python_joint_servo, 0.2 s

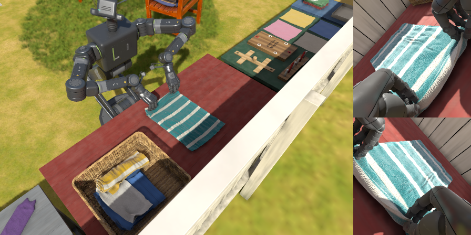R joints 110 43 -107 121 53 -60 71, 496 -99 821, 2 0 -100, 94 34 2, 0, tips 17 41 124, 22 56 126, 5 54 126, -13 47 121, -28 49 110. L joints 109 40 -106 122 53 -63 74, 487 83 821, 2 0 -100, -94 34 -2, 0, tips 15 -41 125, 20 -56 127, 4 -56 125, -12 -49 122, -27 -50 109. Torso joints 174. Base. Camera 1262 -702 1951, -41 45 -79, 72 69 2
right.servo_j([1.920, 0.744, -1.874, 2.112, 0.933, -1.054, 1.242])
right.gripper.move(0.000)
right.move_thumb(0.017, 0.041, 0.124)
right.move_index(0.022, 0.056, 0.126)
right.move_middle(0.005, 0.054, 0.126)
right.move_ring(-0.013, 0.047, 0.121)
right.move_little(-0.028, 0.049, 0.110)
left.servo_j([1.904, 0.706, -1.854, 2.131, 0.917, -1.092, 1.287])
left.gripper.move(0.000)
left.move_thumb(0.015, -0.041, 0.125)
left.move_index(0.020, -0.056, 0.127)
left.move_middle(0.004, -0.056, 0.125)
left.move_ring(-0.012, -0.049, 0.122)
left.move_little(-0.027, -0.050, 0.109)
torso.move(0.174)
base.move(0.000, 0.000, 0.000)

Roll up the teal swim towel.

right.servo_j([1.947, 0.724, -1.858, 2.024, 1.121, -1.042, 1.122])
right.move_thumb(0.020, 0.074, 0.106)
right.move_index(0.019, 0.033, 0.116)
right.move_middle(0.005, 0.043, 0.120)
left.servo_j([1.933, 0.681, -1.836, 2.034, 1.111, -1.077, 1.166])
left.move_thumb(0.020, -0.078, 0.105)
left.move_index(0.019, -0.032, 0.116)
left.move_middle(0.005, -0.046, 0.120)
